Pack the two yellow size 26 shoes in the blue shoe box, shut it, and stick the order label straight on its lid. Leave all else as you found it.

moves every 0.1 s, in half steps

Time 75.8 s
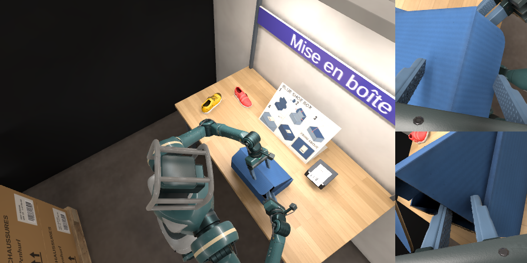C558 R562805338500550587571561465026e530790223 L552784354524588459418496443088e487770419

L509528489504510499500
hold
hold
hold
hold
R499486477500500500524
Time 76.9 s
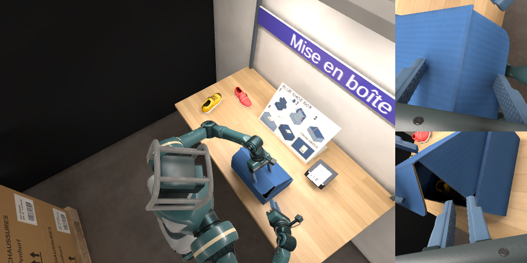C558 R564797323499551586571560465016e528779212 L553788353523588459416497446088e488771418

R572514557490492501500e570538585 L503502501
R572516570489492499500e573536599
R574512569489492497500e570526604
R579508566489490497500
R576510569489490499500
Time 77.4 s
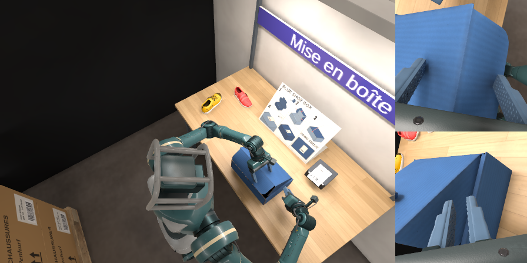C558 R585800341492559580575557466016e547786238 L553788353523588459416497446088e488771418

R571518572489492499500
R560532578489494497500
R546544582489494497500
R532548578491494497500
R522548571493494498500 L500502500
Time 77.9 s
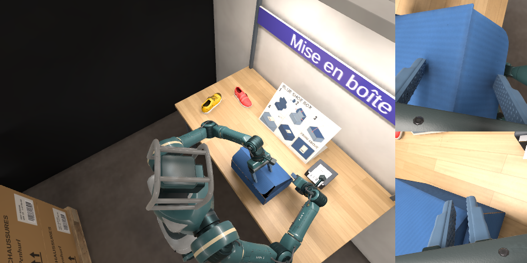C558 R599809362486567573578552467016e557783266 L554788353523588459416497446088e488771418

R506540553496496499500 L499510503497498503500
R494530535496500499500 L496518508497496503489
R486524521 L499518509504496492500
R479516515 L504512505513498481483
R480510502 L506510505518500476500
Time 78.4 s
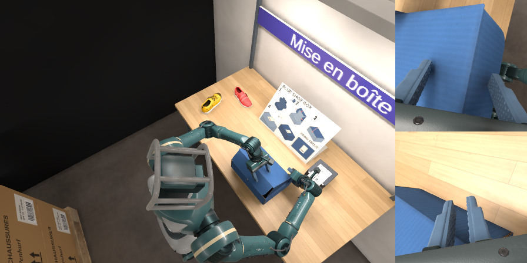C558 R597817371485569570579551466016e557784275 L554791354529588463417504444069e485773419

R484504495 L506510505519500473490
R492502494 L508512506519500473500e487512504
L511510507517500474492
R500500500 L511506507516500478494
L508504506512500484500
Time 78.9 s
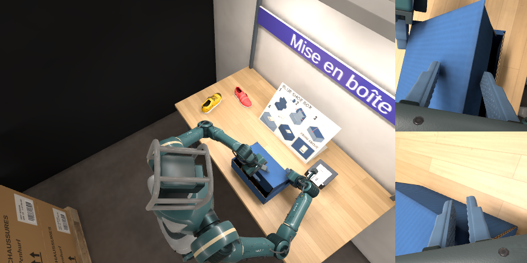C558 R595817370485569570579551466016e556785273 L555793355549584477421532448053e482775421

L506502505505500490500
hold
L503502503502498499500
hold
hold
